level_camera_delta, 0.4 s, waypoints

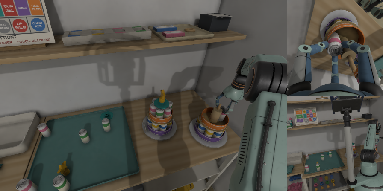R 457 533 546, -7 100 -3, -96 -8 -28, 39, tips 0 -28 146, 24 13 146, -24 13 146. Base. Camera 730, 0 63 78, 100 0 0

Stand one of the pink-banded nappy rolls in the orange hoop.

R500501500500500500513t500492500i507505500m492505500 B500500500
